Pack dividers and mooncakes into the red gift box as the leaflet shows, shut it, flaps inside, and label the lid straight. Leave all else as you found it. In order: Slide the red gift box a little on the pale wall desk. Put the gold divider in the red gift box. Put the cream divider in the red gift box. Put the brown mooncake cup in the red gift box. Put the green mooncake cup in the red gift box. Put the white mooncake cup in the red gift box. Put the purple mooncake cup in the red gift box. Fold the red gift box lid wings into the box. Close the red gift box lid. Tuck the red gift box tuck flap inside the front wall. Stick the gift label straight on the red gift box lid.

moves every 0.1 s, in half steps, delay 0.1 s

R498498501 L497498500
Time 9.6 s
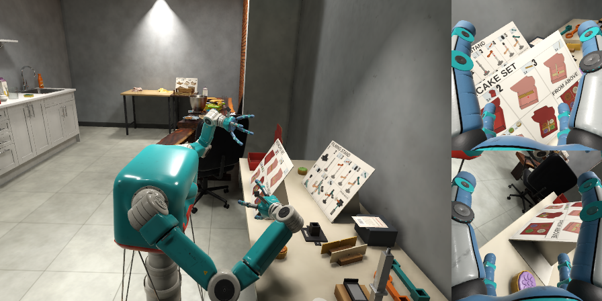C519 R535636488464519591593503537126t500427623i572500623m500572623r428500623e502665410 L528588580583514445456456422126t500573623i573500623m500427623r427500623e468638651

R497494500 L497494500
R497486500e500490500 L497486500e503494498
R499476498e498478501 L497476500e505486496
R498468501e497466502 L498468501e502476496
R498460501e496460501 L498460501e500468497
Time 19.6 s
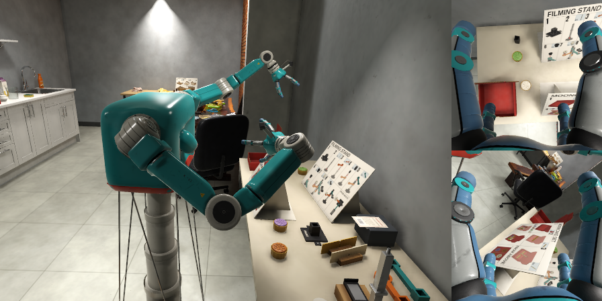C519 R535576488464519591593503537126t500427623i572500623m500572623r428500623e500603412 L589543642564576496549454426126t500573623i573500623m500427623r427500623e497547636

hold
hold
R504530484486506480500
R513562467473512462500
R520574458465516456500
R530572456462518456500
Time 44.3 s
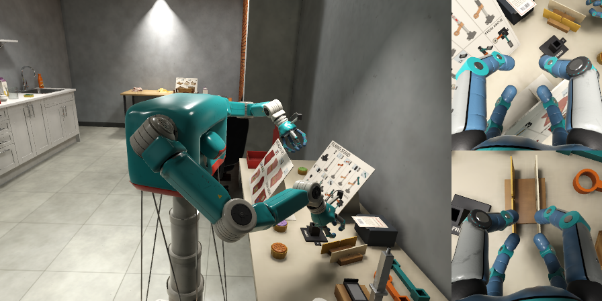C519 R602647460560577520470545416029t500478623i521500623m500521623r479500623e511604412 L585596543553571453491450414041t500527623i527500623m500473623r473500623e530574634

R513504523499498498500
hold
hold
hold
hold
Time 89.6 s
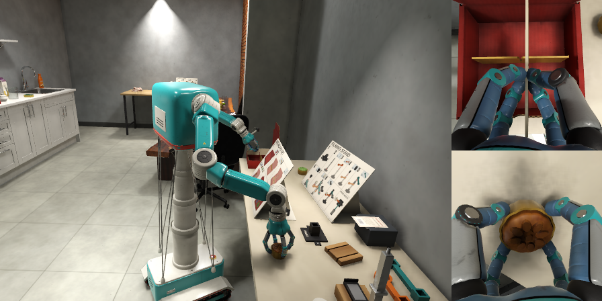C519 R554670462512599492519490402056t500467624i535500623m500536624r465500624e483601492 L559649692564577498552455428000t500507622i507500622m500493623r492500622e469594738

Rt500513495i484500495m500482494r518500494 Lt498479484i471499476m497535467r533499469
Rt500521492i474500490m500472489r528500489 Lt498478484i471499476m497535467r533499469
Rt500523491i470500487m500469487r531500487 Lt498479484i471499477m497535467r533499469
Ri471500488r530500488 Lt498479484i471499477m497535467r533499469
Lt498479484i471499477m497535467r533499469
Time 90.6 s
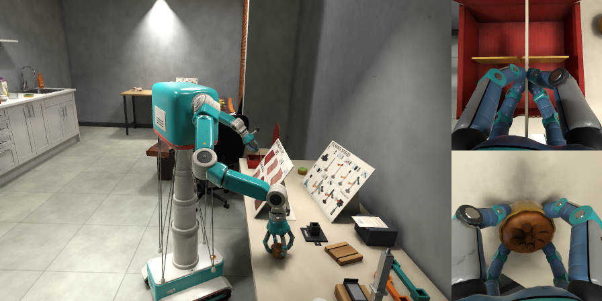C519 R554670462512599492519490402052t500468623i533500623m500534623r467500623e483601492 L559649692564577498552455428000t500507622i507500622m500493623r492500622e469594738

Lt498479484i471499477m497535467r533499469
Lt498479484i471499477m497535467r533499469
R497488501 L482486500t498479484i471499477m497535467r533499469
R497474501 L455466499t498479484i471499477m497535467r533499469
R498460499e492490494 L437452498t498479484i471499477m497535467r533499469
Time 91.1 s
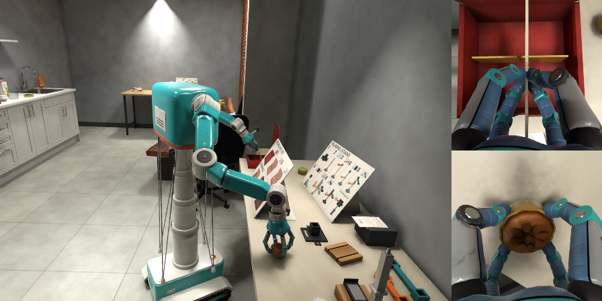C519 R554670462512599492519490402052t500468623i533500623m500534623r467500623e482600492 L558648692564577498552455428000t500507622i507500622m500493623r492500622e468593739

R498452499 L436450497t498479484i471499477m497535467r533499469
R498440499 L452460497t498479484i471499477m497535467r533499469
R498424499 L477476497t498479484i471499477m497535467r533499469
R500432500 L505494498t498479484i471499477m497535467r533499469
R500466500 L535512503t498479484i471499477m497535467r533499469e521498486
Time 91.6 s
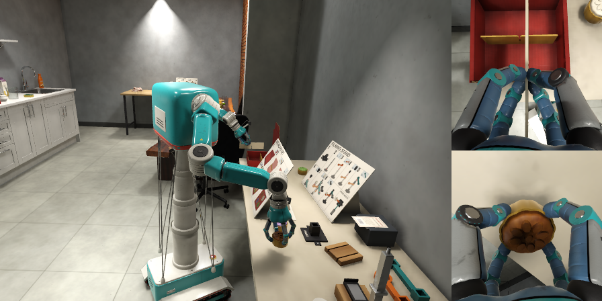C519 R554653462512599492519490402052t500468623i533500623m500534623r467500623e479592488 L545638692564576498552455428000t500507622i507500622m500493623r492500622e462590746

L557526503t498479484i472499477m497535467r533499469e532502474
L569536503t498479484i472499477m497535467r533499469e538510463
L555528502t498479484i472499477m497535467r533499469e530510469
L527512501t498479484i472499477m497535467r533499469e516504483
Lt498479484i472499477m497535467r533499469
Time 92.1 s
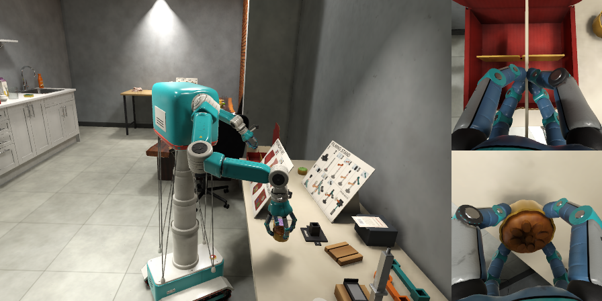C519 R554652462512599492519490402052t500468623i533500623m500534623r467500623e479592488 L559645692564577498552455428000t500507622i507500622m500493623r492500622e470591739

Lt498479484i472499477m497535467r533499469
Lt498479484i472499477m497535467r533499469
Lt498479484i472499477m497535467r533499469
L501500503t498479484i472499477m497535467r533499469
L511510506500498500500t498479484i472499477m497535467r533499469
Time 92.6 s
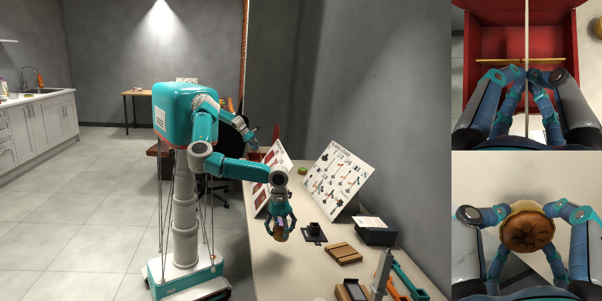C519 R554652462512599492519490402052t500468623i533500623m500534623r467500623e479592488 L559646692564577498552455428000t500507622i507500622m500493623r492500622e470591739

L520520509t498479484i472499477m497535467r533499469
L520524509500498500500t498479484i472499477m497535467r533499469
L516522508t498479484i472499477m497535467r533499469
L509518505501498498500t498479484i472499477m497535467r533499469
L502516501t498479484i472499477m497535467r533499469
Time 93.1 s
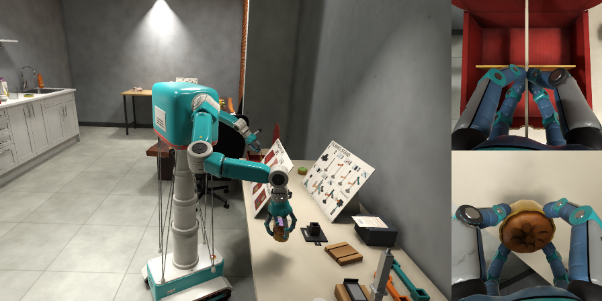C519 R554652462512599492519490402052t500468623i533500623m500534623r467500623e479592488 L563651695564577499554455429000t500507622i507500622m500493623r492500622e471593736

L500516500t498479484i472499477m497535467r533499469
L500516500t498479485i472499477m497535467r533499469
L498516499t498479485i472499477m497535467r533499469
L498516499t498479484i472499477m497535467r533499469
L498516499t498479484i472499477m497535467r533499469
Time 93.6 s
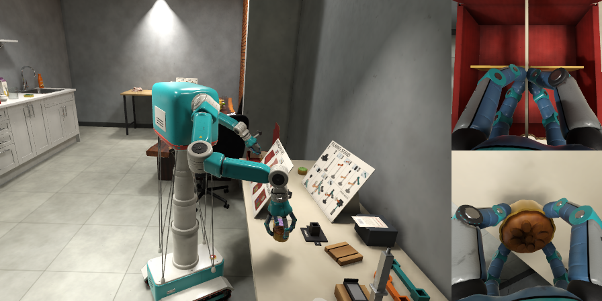C519 R554652462512599492519490402052t500468623i533500623m500534623r467500623e479592488 L564656695564576500554455429000t500507622i507500622m500493623r492500622e471596734

L500516500t498479484i472499477m497535467r533499469
L500516500t498479485i472499477m497535467r533499469
L497514501t498479485i472499477m497535467r533499469
L498508499t498479485i472499477m497535467r533499469
Lt498479485i472499477m497535467r533499469
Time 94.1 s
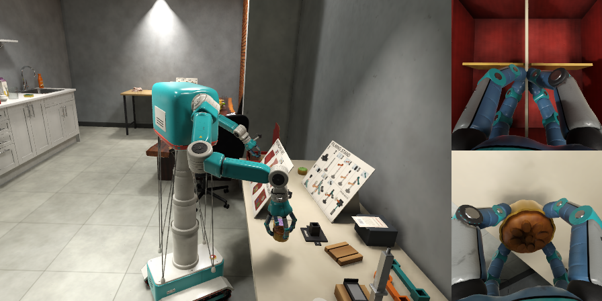C519 R554652462512599492519490402052t500468623i533500623m500534623r467500623e479592488 L564661695564576500554455429000t500507622i507500622m500493623r492500622e471599732

Lt498479484i472499477m497535467r533499469
Lt498479484i472499477m497535467r533499469
Lt498479484i472499477m497535466r533499469
L498504499t498479485i472499477m497535467r533499469
L498512499t498479485i472499477m497535467r533499469
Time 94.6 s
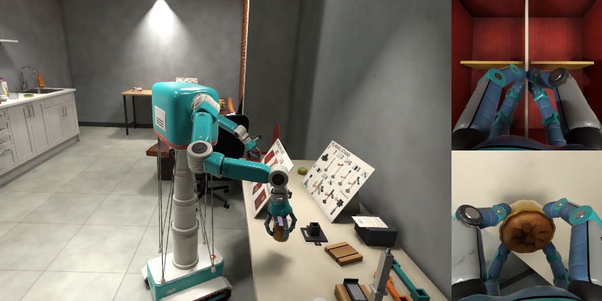C519 R554652462512599492519490402052t500468623i533500623m500534623r467500623e479592488 L564661695565576500554455429000t500507622i507500622m500493623r492500622e471599732

L498518499t498479485i472499477m497535467r533499469
L499516502t498479484i472499477m497535466r533499469
Lt498479484i472499477m497535466r533499469
Lt498479484i472499477m496535466r533499469
Lt498479485i472499477m496535467r533499469
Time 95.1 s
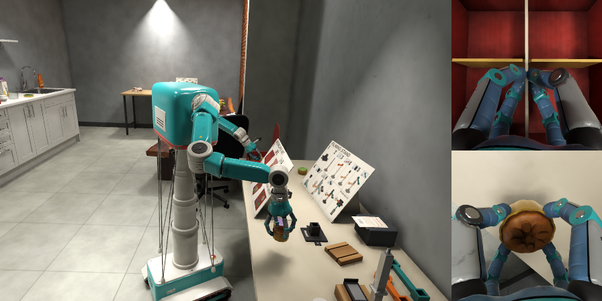C519 R554652462512599492519490402052t500468623i533500623m500534623r467500623e479592488 L564665695565576500554455429000t500507622i507500622m500493623r492500622e470601730

Lt498479485i472499477m496535467r533499469
Lt499483489i478499484m498528477r527499478
Lt500494497i492500496m499511494r510500494
Lt500501500i501500500m500499500r499500500
Lt500502500i502500500m500498500r498500500
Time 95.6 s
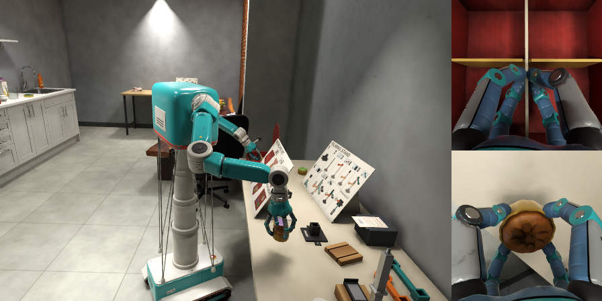C519 R554652462512599492519490402052t500468623i533500623m500534623r467500623e479592488 L564665695564576500554455429001t500507623i508500622m500493623r492500622e470601730

Lt500503499i503500499m500497499r497500499
Ri471500487m499470487 Lt500504499i504500499m500496499r496500499
Rm499470487 Lt500510500i510500500m500489500r490500500
Rm499470487 Lt500510501i510500501m500488500r489500501
Rm499470488 Lt500506500i506500501m500492500r494500501
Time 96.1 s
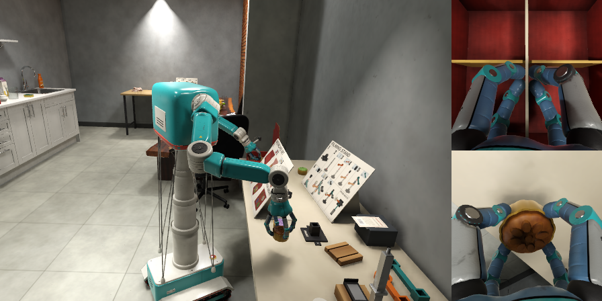C519 R554652462512599492519490402052t500468623i533500622m500534623r467500623e479592488 L564665695564576500554455429013t500514622i513500622m500488622r486500622e470601730

Rm499470488 Lt500501500m500497500r498500501
Rm499470488
Rm499470488 Lm500501501
Rm499470488
Rm499470488
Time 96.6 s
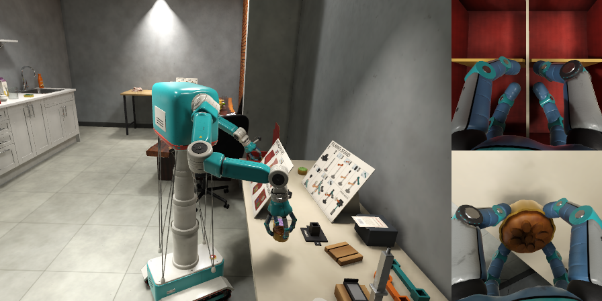C519 R554652462512599492519490402052t500468623i533500622m500534623r467500623e479592488 L564665695565576500554455429025t500519623i519500623m500480623r480500623e470601730

Rm498470488
R498490499m498470488 Lt500505500i505500500m500495499r496500500
R498458499m498470488e496490495 L496488500t500514500i513500500m500487499r487500500
R498424499m498470488 L493478501t500521500i521500500m500479500r479500500
R498406499m498470488 L493472501t500525500i526500500m500474500r474500500
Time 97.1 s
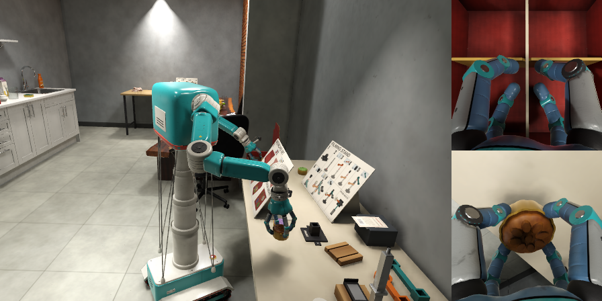C519 R554646462512599492519490402052t500468623i533500622m500534623r467500623e478589487 L564664695565576500554455429040t500527623i526500623m500474623r474500623e470600732

R498404499m498470488 L491468500t500518500i520500500
R500406500m498470488e499464488 L492456498
R500406500m498470488 L493444501
R498406499m498470488 L495436502e503462524
R498412499m498470488 L495436502
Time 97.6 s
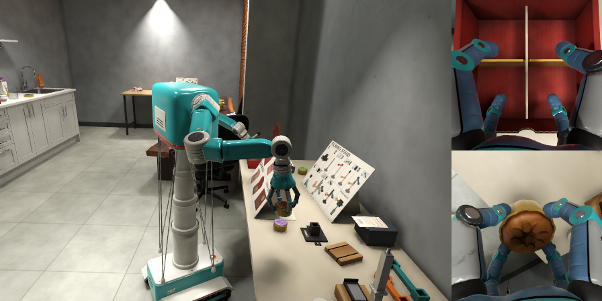C519 R554621462512599492519490402052t500468623i533500622m500534623r467500623e478578483 L561653695565576500554455429083t500549623i549500623m500452623r452500623e470594737

R498446499m498470488 L496458500
R498480499m498470488 L498484499
R500496500m498470488
R500498500m498470488
Rm498470488
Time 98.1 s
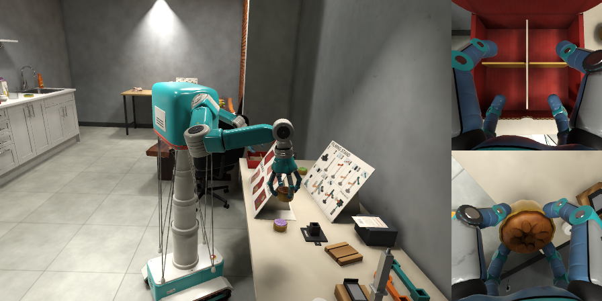C519 R554612462512599492519490402052t500468623i533500622m500534623r467500623e479575482 L561646695565576500554455429084t500549623i549500623m500451623r451500623e470591739

Rm498470488
Rm498470488 B499500502
Rm498470488 B496500508
Rm498470488 B492499518
Rm498470488 L496496500 B488500527
R498498499m498470488 L496496500 B484501533
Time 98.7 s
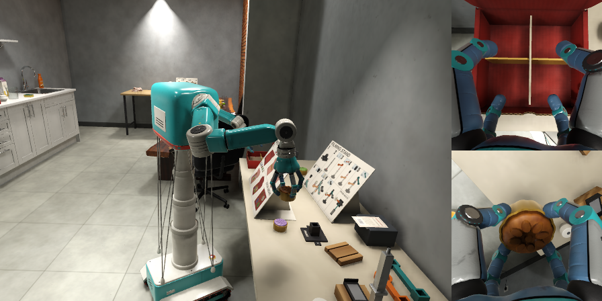C519 R559612465512599493523490403052t500468623i533500622m500534623r467500623e483575482 L556646698564576503557455431084t500549623i549500623m500451623r451500623e461591737

R500498500m498470488 B480501541
Rm498470488 L499498502 B477502551
R499496502m498470488 B474503559
Rm498470488 L497498500 B471503569
R500498500m498470488 B468504579
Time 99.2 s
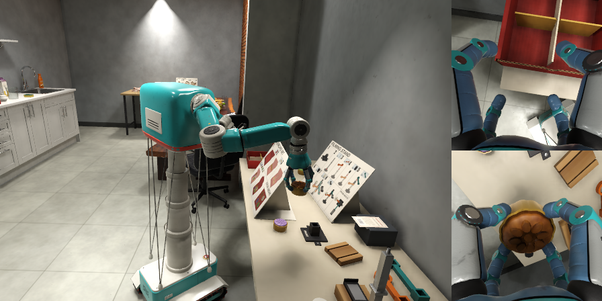C519 R571612475513599494536490407052t500468623i533500622m500534623r467500623e493575482 L536646706563576512566455440084t500549623i549500623m500451623r451500623e438591732

Rm498470488 L499496502 B467504588
R501498501m498470488 L499496501 B465505599
Rm498470488 B464504608
Rm498470488 B463505613
R500496500m498470488 B463505613
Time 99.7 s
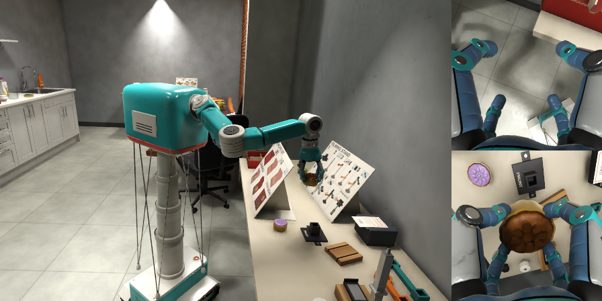C519 R588612497514599498557490418052t500468623i533500622m500534623r467500623e511575485 L499646713559576526578455456084t500549623i549500623m500451623r451500623e398591716

Rm498470488 B463506611
Rm498470488 B463507610
Rm498470488 B464508606
Rm497470488 B466509601
Rm497470488 B468511596
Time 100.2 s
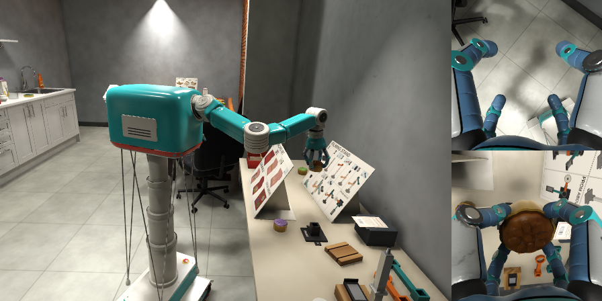C519 R603611535514599502579490440052t500468623i533500622m500534623r467500623e535575501 L452646712548576543587455483084t500549623i549500623m500451623r451500623e352591681

Rm497470488 B471511589
R500498500m497470488 B473512582
Rm497470488 B477513574
R500498498m497470488 B481514565
Rm497470488 L500500502 B485515555
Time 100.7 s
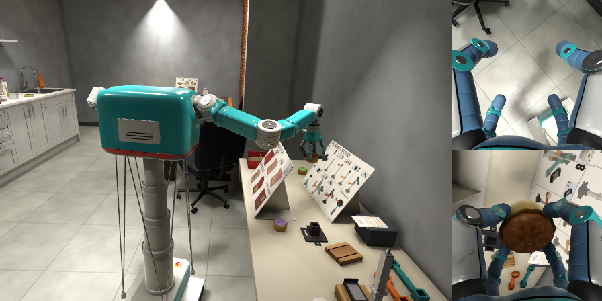C519 R607612560513599505589490456052t500468623i533500622m500534623r467500623e546575514 L424646705539576552589455500084t500549623i549500623m500451623r451500623e333591658

R500496498m497470488 B489515542
Rm497470488 L502498500 B494516528
R500498498m497470488 L502498500 B503517517
Rm497470488 B515517508
R498496506m497470488 L498502506 B526516491
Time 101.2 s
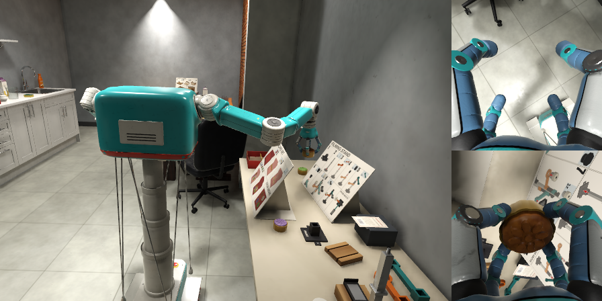C519 R606612579512599506594491466052t500468623i533500622m500534623r467500623e550575526 L410645704533576556589455509084t500549623i549500623m500451623r451500623e325591649

Rm497470488 L506500506 B537514482
Rm497470488 B546513484
Rm497470488 B554512485
Rm497470488 L496500502 B560511486
Rm497470488 B564510487
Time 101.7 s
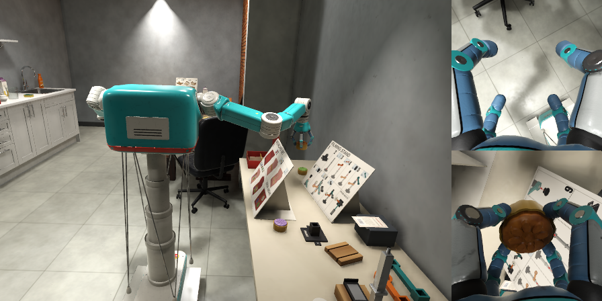C519 R606612607512599507595490470052t500468623i533500622m500534623r467500623e552575552 L406645726531576557588455513084t500549623i549500623m500451623r451500623e323591668

Rm497470488 B565509487
Rm497470488 B564508487
Rm497470488 B561508486
Rm497470488 B555507485
Rm497470488 B547507484
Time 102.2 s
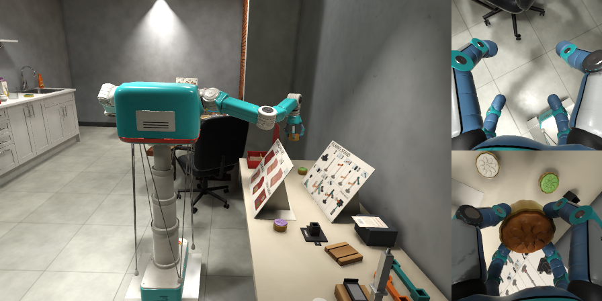C519 R605612652512599507596490473052t500468623i533500622m500534623r467500623e553575597 L401646764529576557588455516084t500549623i549500623m500451623r451500623e320591705

Rm497470488 B538506483
Rm497470488 B527506482
R500496494m497470488 B515506481
R500496492m497470488 B510506478
Rm497470488 B515505473
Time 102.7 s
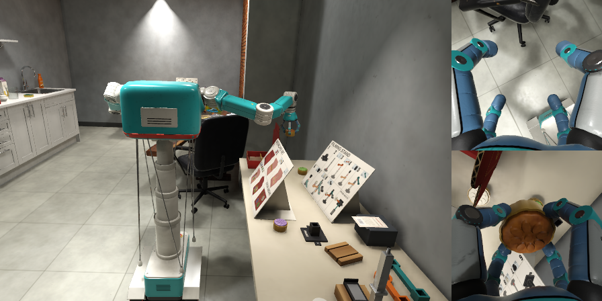C519 R605612666512599506596490473052t500468623i533500622m500534623r467500623e552575608 L401646779529577557588455515084t500549623i549500623m500451623r451500623e320591717

Rm497470488 L500498500 B525504461
R500498510m497470488 B529503450
Rm497470488 B522504453
Rm497470488
Rm497470488 B502502486
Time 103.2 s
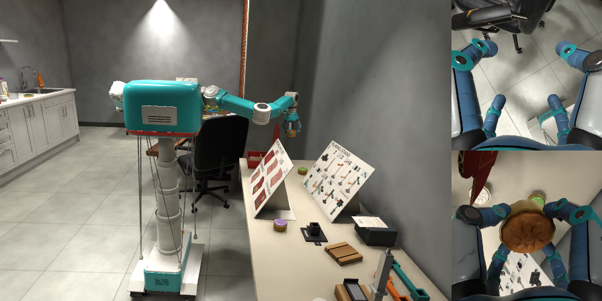C519 R606612660513599505592490463052t500468623i533500622m500534623r467500623e547575605 L415647792535577554589455507084t500549623i549500623m500451623r451500623e329591739

R499496492m496470488 B502500498
Rm496470488 L499502506 B503500497
Rm496470488 B504500495
Rm496470488 B505500493
Rm496470488 B505500492
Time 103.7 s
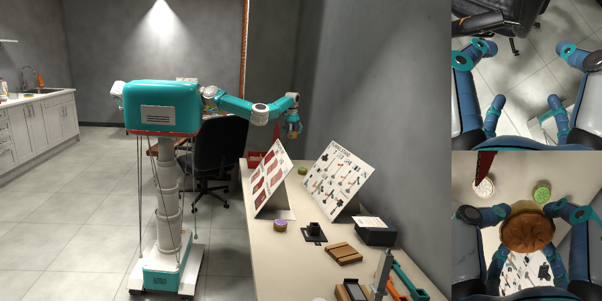C519 R606612658513599505592490462052t500468623i533500622m500534623r467500623e547575605 L416646793536577553589455505084t500549623i549500623m500451623r451500623e329591741

Rm496470488 B506500491
Rm496470488 B508499489
Rm496470488 B508499487
Rm496470488 B509499487
Rm496470488 B510498487
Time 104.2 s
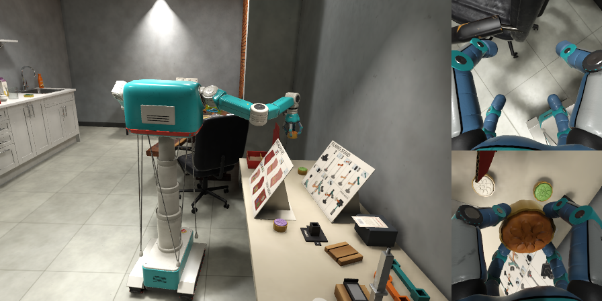C519 R606612655513599505591490459052t500468623i533500622m500534623r467500623e545575605 L420646796537576553589455503084t500549623i549500623m500451623r451500623e331591747

Rm496470488 B510498486
Rm496470488 B510497487
Rm496470488 B510497487
Rm496470488 B511497488
Rm496470488 B511496489
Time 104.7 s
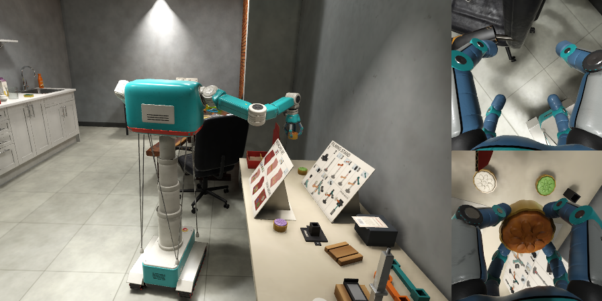C519 R606612651513599504588490454052t500468623i533500622m500534623r467500623e542575604 L428646801540576551589455498084t500549623i549500623m500451623r451500623e337591758

Rm496470488 B511496490
Rm496470488 B511495492
Rm496470488 B510495493
Rm496470488 B510494494
Rm496470488 B510494493
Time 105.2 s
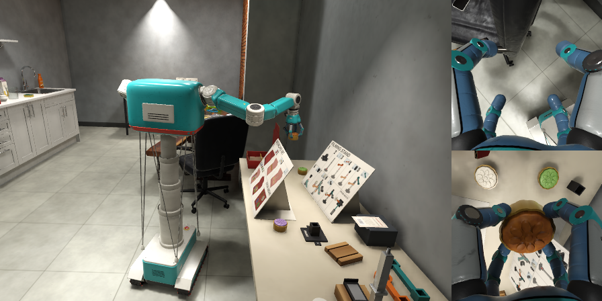C519 R605612648513599504586490451052t500468623i533500622m500534623r467500623e540575604 L434646806542576549589455494084t500549623i549500623m500451623r451500623e341591765

Rm496470488 B509493495
Rm496470488 B508493494
Rm496470488 B508493493
Rm496470488 B508493493
Rm496470488 B507492494
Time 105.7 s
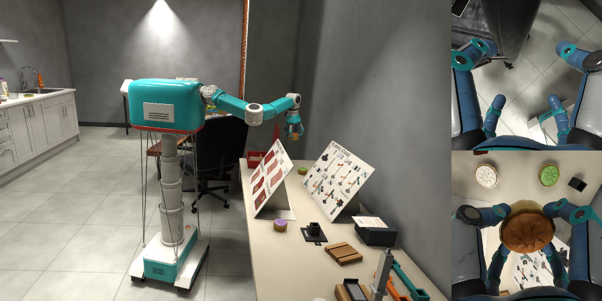C519 R605612646514599503585490448052t500468623i533500622m500534623r467500623e539575605 L439646809544576547589455491084t500549623i549500623m500451623r451500623e346591773

Rm496470488 B507492495
Rm496470488 B506492495
Rm496470488 B505491496
Rm496470488
Rm496470488
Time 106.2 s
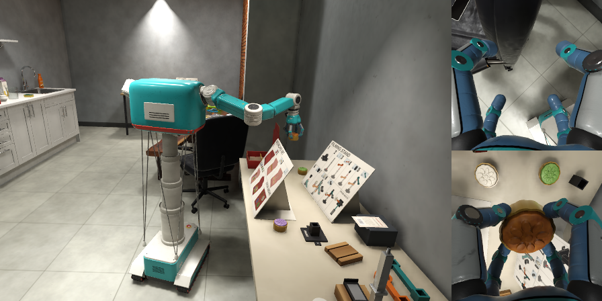C519 R605612645514599503584490446052t500468623i533500622m500534623r467500623e538575605 L442646811545576547589455490084t500549623i549500623m500451623r451500623e347591776

Rm496470488 B502491497
Rm496470488
Rm496470488 B503491497
Rm496470488 B504491496
Rm496470488 B504491497
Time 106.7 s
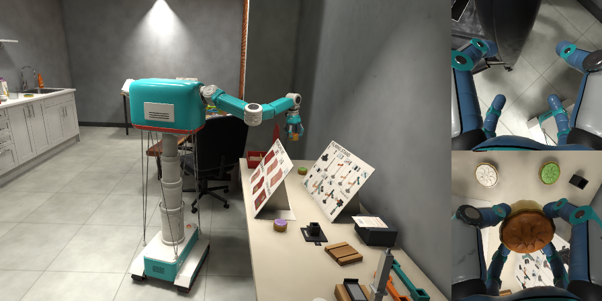C519 R605612645514599503584490446052t500468623i533500622m500534623r467500623e538575605 L442646812545576546589455489084t500549623i549500623m500451623r451500623e348591777

Rm496470488 B504491498
Rm496470488 B504491498
Rm496470488 B504491497
Rm496470488 L500498500 B505491496
Rm496470488 B506491496
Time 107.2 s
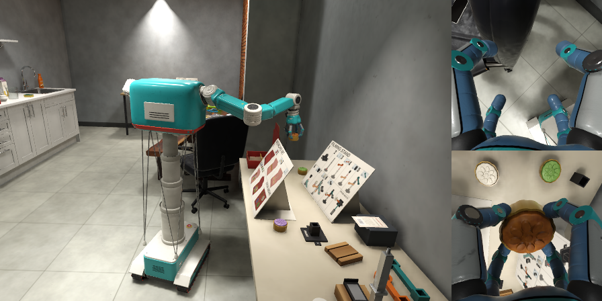C519 R605612644514599503583490445052t500468623i533500622m500534623r467500623e537575605 L444646812545576546588455488084t500549623i549500623m500451623r451500623e349591778

Rm496471488 B506490498
Rm496471488 B506490499
Rm496471488 B506490498
Rm496470488 B506490497
Rm496470488 B507490495
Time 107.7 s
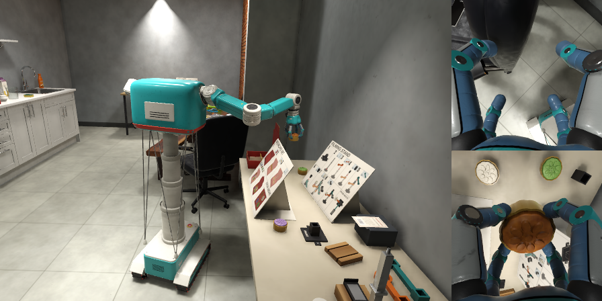C519 R605612643514599503582490444052t500468623i533500622m500534623r467500623e537575605 L446646814546576545588455487084t500549623i549500623m500451623r451500623e351591782

Rm496471488 B507489495
Rm496471488r530499487 B507489497
Rm496471488 B508489496
Ri472499487m496471488 B508489495
Rm496471488 B508488496
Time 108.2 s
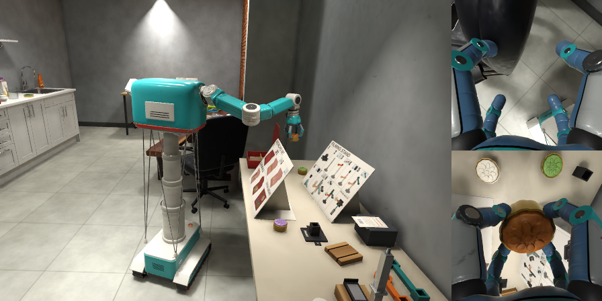C519 R604612641514599502581490442052t500468623i533500622m500534623r467500623e535575605 L450646816547576544588455485084t500549623i549500623m500451623r451500623e353591785

Rm496471488 B508488496
Rm496471488 B509488495
Rm496471488 B509488495
Rm496471488 B509488496
Rm496471488 B509487496
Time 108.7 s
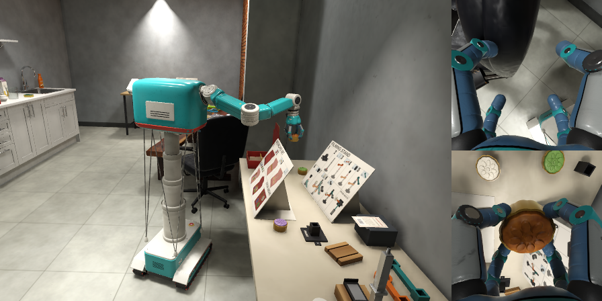C519 R604612640514599502580490440052t500468623i532500622m500534623r467500623e534575605 L454646818548576543588455483084t500549623i549500623m500451623r451500623e357591790

Rm496471488 B509487496
Rm496471488 B509487497
Rm496471488 B509487497
Rm495471489 Li502500501 B509486496
Ri472499488m495471489 B509486496
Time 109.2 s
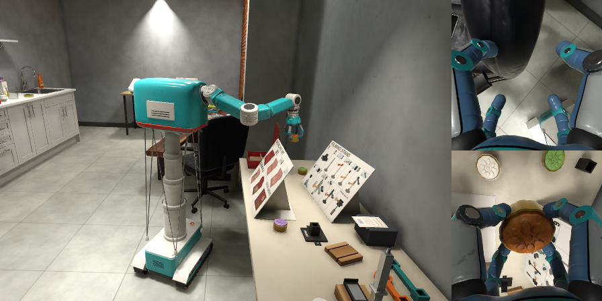C519 R604612638514599502578490439052t500468623i532500622m500534623r467500623e533575605 L457646819549576542587455481084t500549623i548500623m500451623r451500623e359591793

Rm495471489 B509486497
Rm495471489 B509486498
Rm495471489 B508486498
Rm495471489 B508485498
Rm495471489 B508485497
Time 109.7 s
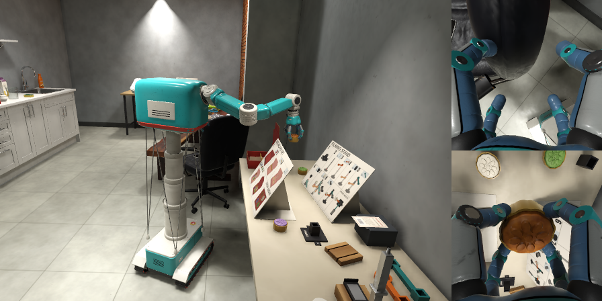C519 R603612638514599501577490437052t500468623i532500622m500534623r467500623e532575605 L460646821550576541587455479084t500549623i550500624m500451623r451500623e362591797

Rm495471489r531499487 Li501500500 B507485498
Rm495471489 B507485498
Rm495471489 B507485497
Rm495471489 B507485498
Rm495471489 B506485497
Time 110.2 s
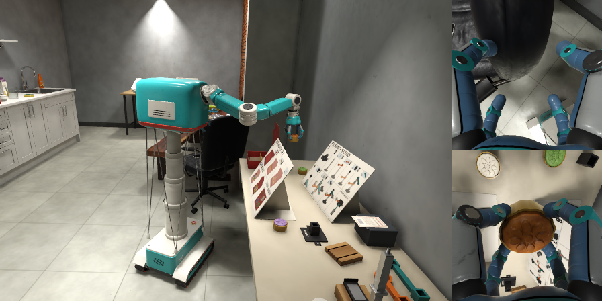C519 R603612637514599501576490436052t500468623i532500622m500534623r467500623e532575606 L463646823550576541586455478084t500549623i550500623m500451623r451500623e365591800

Rm495471489
Rm495471489 B505485497
Rm495471489 Li500500499
Rm495471489 B505484498
Rm495471489
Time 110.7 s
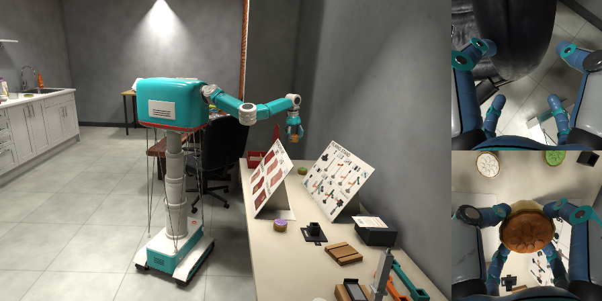C519 R603612637514599501576490435052t500468623i532500622m500534623r467500623e532575606 L464646824551576540586455478084t500549623i550500623m500451623r451500623e365591801

Rm495471489
Rm495471489 B504484499
Rm495471489 B506484497
Rm495471489 B508484494
Rm495471489 Li500500501 B510484495
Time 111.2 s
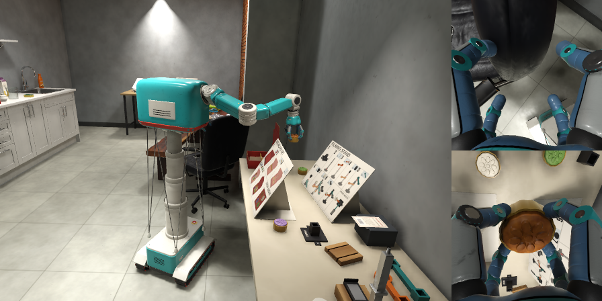C519 R603611635514599501575490434052t500468623i532500622m500534623r467500623e530575605 L466646824551576540586455476084t500549623i549500622m500451623r451500623e368591804

Rm495471489 B511484496
Rm495471489 B512484498
Rm495471489 Li500500501 B513483499
Rm495471489 B513483501
R503498501i473499488m495471489 B511483506
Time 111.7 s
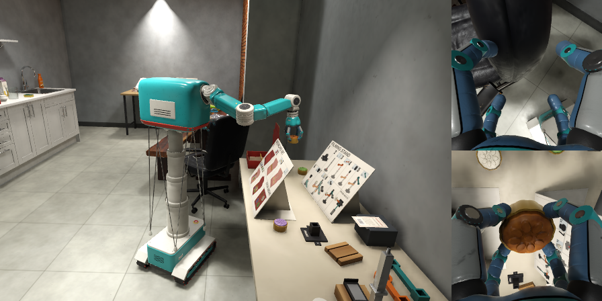C519 R601611629514599500571490430052t500468623i532500622m500534623r467500623e527575604 L475646826553576537584455472084t500549623i549500623m500451623r451500623e375591811

Rm495471489 B509483507
Rm495471489 B507483506
Rm495471489
Rm495471489
Rm495471489
